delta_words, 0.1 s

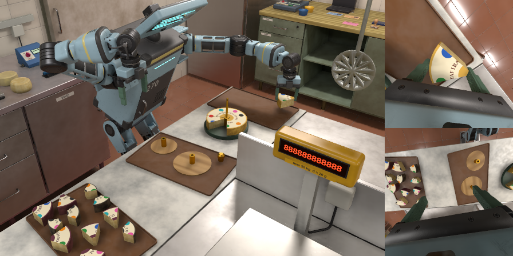R -220 638 1222, 0 100 0, 53 0 85, 110. L 483 925 1723, 0 100 0, 100 0 -8, 85. Base. Camera 1003, 0 54 84, 100 1 0

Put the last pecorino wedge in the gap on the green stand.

R right 0 L left 15 up 31 near 31 ccw 4 close 4 B500500500
